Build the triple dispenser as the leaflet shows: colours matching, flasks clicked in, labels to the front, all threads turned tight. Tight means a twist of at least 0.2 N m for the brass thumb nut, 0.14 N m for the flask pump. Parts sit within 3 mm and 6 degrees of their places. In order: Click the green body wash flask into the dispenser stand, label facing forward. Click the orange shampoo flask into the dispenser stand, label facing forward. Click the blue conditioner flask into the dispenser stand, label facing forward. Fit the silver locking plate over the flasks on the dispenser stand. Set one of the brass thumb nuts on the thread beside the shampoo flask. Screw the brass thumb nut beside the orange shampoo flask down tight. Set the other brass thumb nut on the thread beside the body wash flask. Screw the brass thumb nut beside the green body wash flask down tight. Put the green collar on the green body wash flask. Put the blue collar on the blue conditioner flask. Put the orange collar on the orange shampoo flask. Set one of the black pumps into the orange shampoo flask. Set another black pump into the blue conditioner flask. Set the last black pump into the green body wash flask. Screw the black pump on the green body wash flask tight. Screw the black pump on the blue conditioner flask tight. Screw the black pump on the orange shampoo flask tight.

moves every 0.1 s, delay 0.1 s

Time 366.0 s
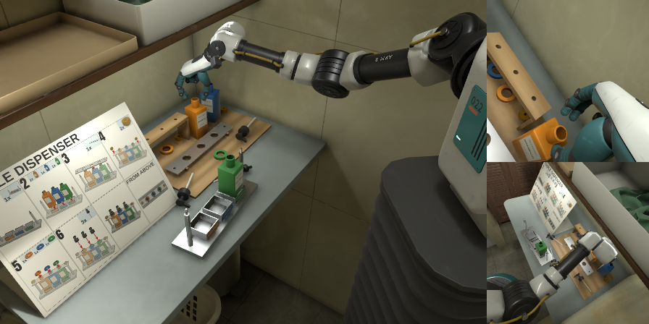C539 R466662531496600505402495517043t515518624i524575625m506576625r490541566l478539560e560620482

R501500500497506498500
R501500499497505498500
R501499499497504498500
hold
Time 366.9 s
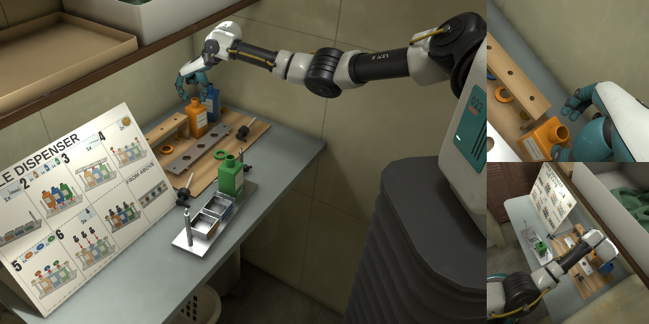C539 R465663531500600499404500526043t515518624i524575625m506576625r490541566l478539560e555618480

R503496499
hold
hold
hold
R502500498501501500500
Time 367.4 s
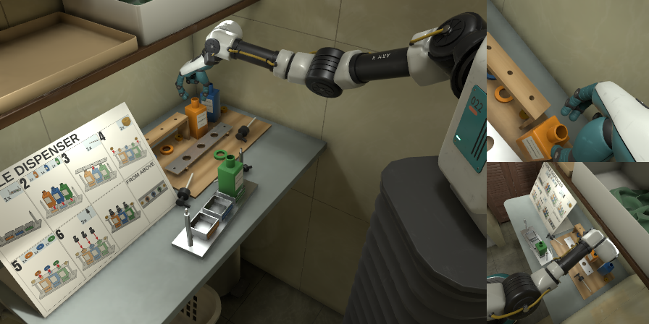C539 R466663532500600499404500526043t515518624i524575625m506576625r490541566l478539560e555618480

R503502499
R503504499
R503505499
R502506498
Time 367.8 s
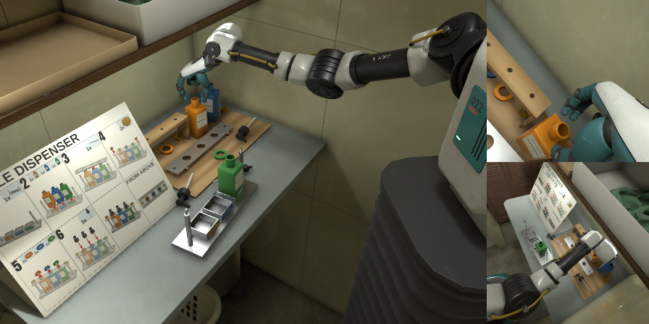C539 R466665532500600500404500527043t515518624i524575625m506576625r490541566l478539560e556618480

R502507498
R501505498
R501503498
hold
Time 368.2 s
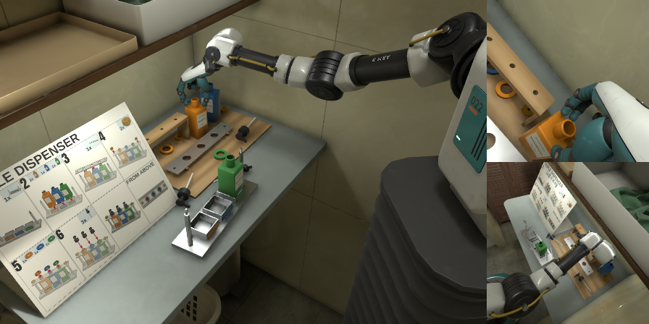C539 R466668532500600500404500527043t515518624i524575625m506576625r490541566l478539560e555619479

hold
hold
Rt500505500i500496500m500495500
hold
Ri500496500m500495500
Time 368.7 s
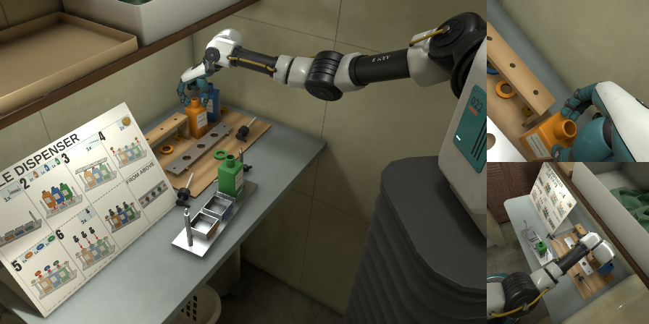C539 R466668532500600500404500527038t515520624i524573625m506573625r490541566l478539560e555619479

R502498499t500503500i500496500m500495500
Rt500503500i500496500m500495500
Rt500503500i500496500m500495500
Rt500503500i500496500m500495500
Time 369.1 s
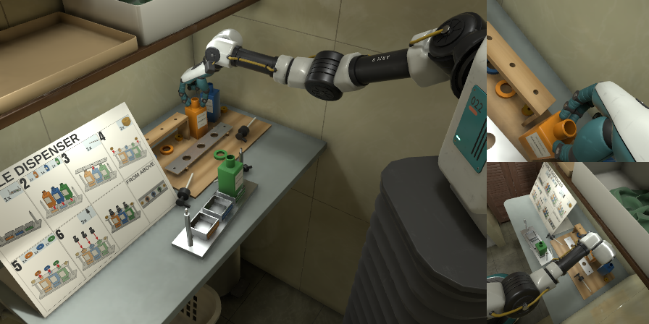C539 R466669532500600500404500527029t515524624i524568625m506567625r490541566l478539560e555619479

Rt500504500i500496500m500495500
Ri500496500m500495500
Rt500504500i500496500m500494500
Rt500499500i500496500m500499499
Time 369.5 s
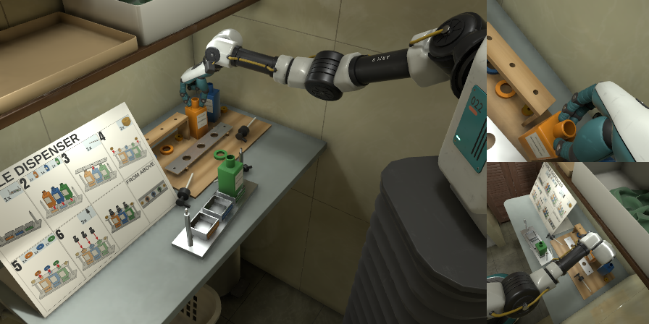C539 R466669532500600500404500527020t515527624i524563625m506561626r490541566l478539560e555619479

Ri500495500
Rt500505499i499499500m500497499
Rt501511498i499499499m500494499r500500498l501501498
Rt501510498m500495499r500500497
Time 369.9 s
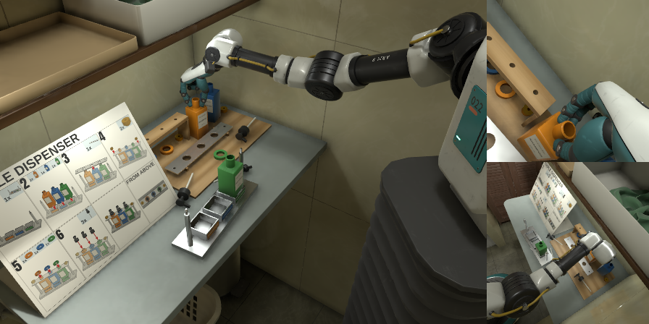C539 R466668532500600500404500527019t515527624i524561626m506560625r490541566l478539560e555619479

Rt501510498i500497499r500500497l501500497
Ri499496499m499495498r500500497l501500497
Rr500500497
Rm500494498r500500497l500500498
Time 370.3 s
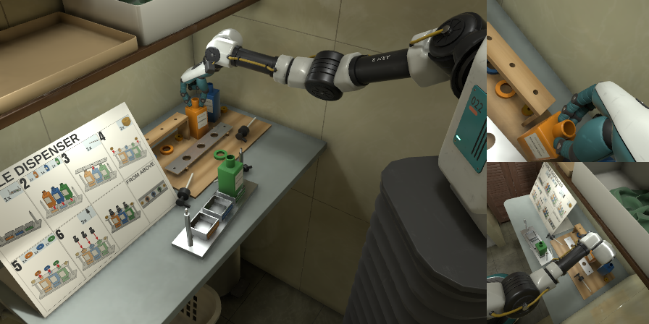C539 R466668532500600500404500527017t516528624i524562625m506559626r490541562l479539556e555619479

Rt500510497r500500497l500500498
Rl500500498
R502494498i500495498m499494497r500501497l500501498
R502488498
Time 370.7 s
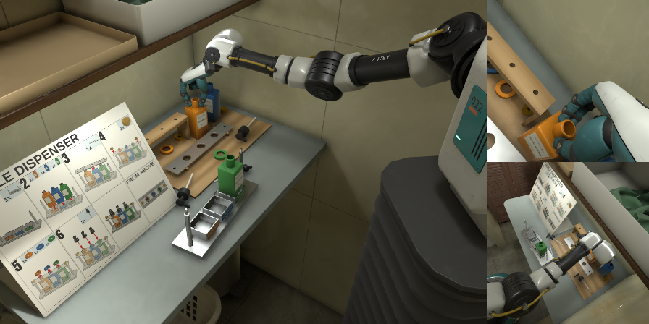C539 R466668532500600500404500527017t516528624i523562625m507559626r490540559l479540553e555619479

R504483498503501501500t500511497l500501499
R507483497506502504500t501511498i499493498m500497499r500501499l500501499
R515483488507503503500
R523481475504504499500i498491498r499501499l500501499
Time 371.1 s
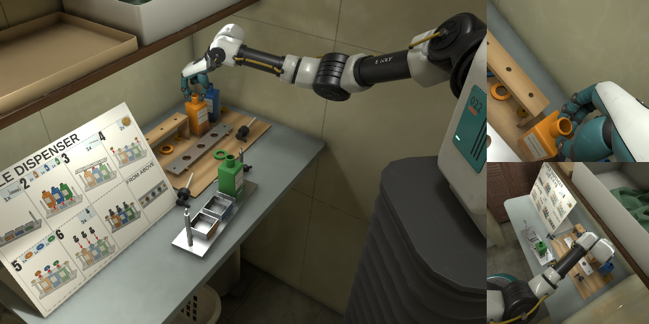C539 R467664531498600504404497528013t514531624i525563625m506554623r490542557l478541552e560621482

R523482461500503496500t503509497m500498499r499501499
R516487448496501497500t503509497i498489497m500497499
R507491441495498498500
R501494439495496500500
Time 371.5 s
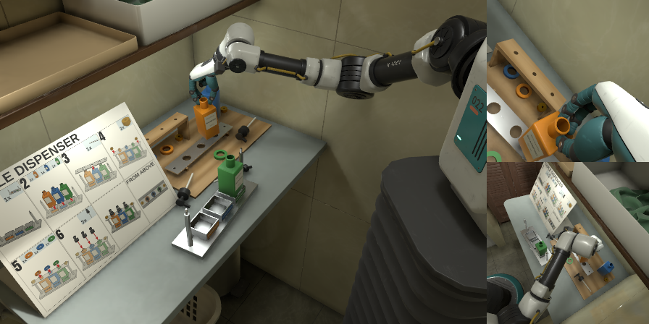C539 R475657514500600505405499532010t514532623i524562626m506551623r490543556l478542551e575625487

R498495437496494500500t503510498
R498497437498493500500
R498496437499492500500
R499497438499492501500
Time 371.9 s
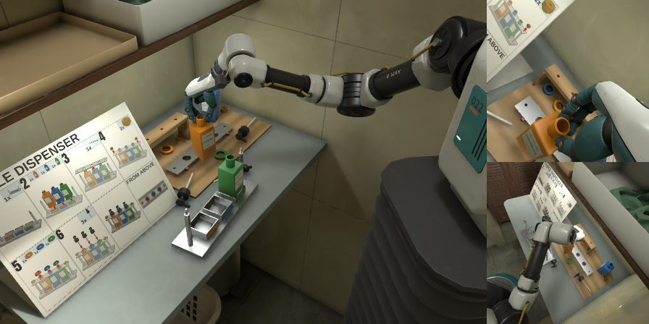C539 R474656488500600502403499524010t514532624i525562626m506551622r490543556l478542551e575633480

R499496439500493501500
R499496438500493501500
R501497438500493500500t504510497
R504498438499494500500
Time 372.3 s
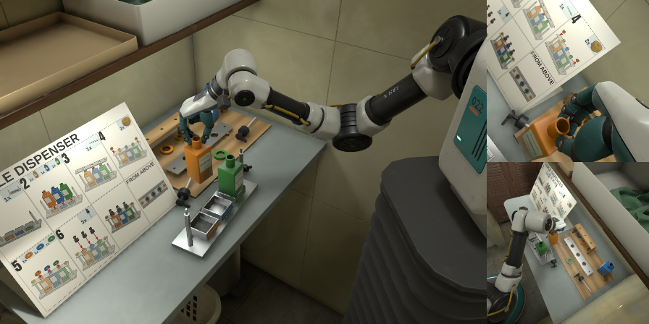C539 R473655462498600501401498513010t514532624i525562626m506551622r490543556l478542551e569645461

R507499440499495499500
R509499443499495499500
R509501450498496499500
R508503461498497499500
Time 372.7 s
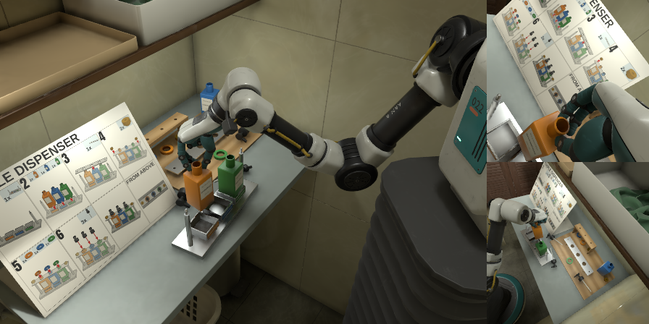C539 R476655438499600500400499506010t515532624i525562626m506551622r490543556l478542551e565652434

R506505473500497499500
R504506482502496500500
R503504490502497500500
R502501495
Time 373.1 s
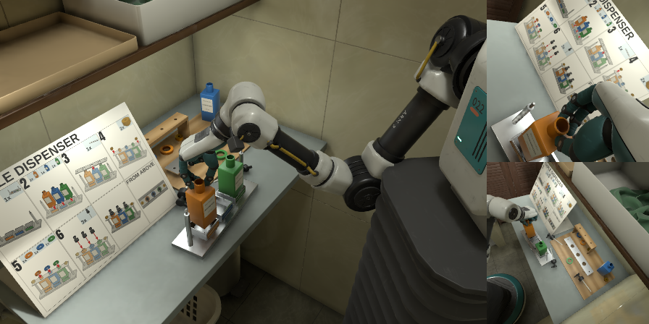C539 R477658427499600500400499501010t515532624i525562626m506551622r490543556l478542551e567653420

hold
hold
Rt504510497i497489496
hold
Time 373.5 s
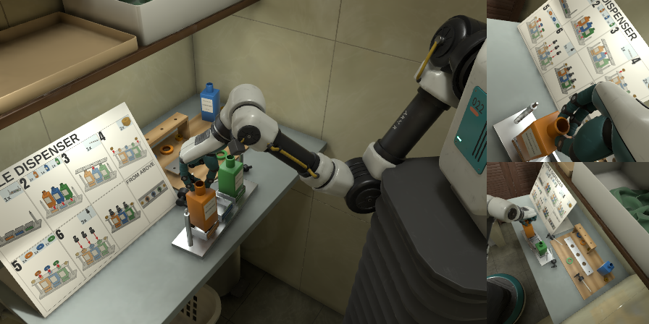C539 R478659427499600501400499501010t515532624i525562626m506551622r490543556l478542551e567653418

hold
R500499499
hold
hold
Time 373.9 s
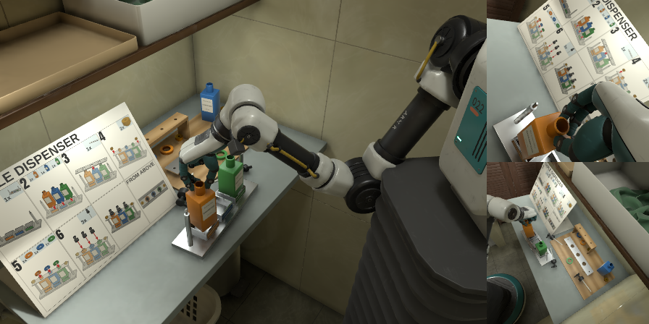C539 R477659427500600501400500501010t517531624i523562626m506551622r490543556l478542551e567653418

hold
R501498499501499501500t501511497
hold
R501499500501499500500
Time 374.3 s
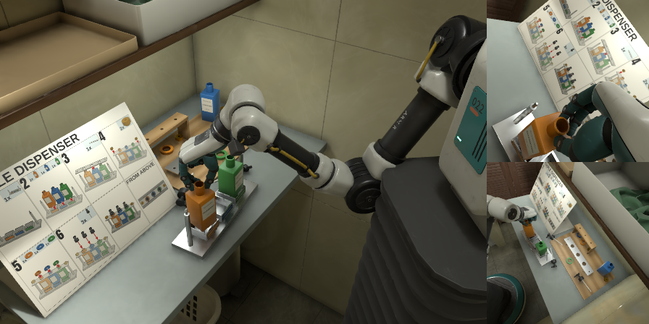C539 R477659427499600501400499500010t516531624i523562626m506551622r490543556l478542551e567653418

R500499500502498500500
R500499500502498501500
R501499499502498501500
R501499500502498501500
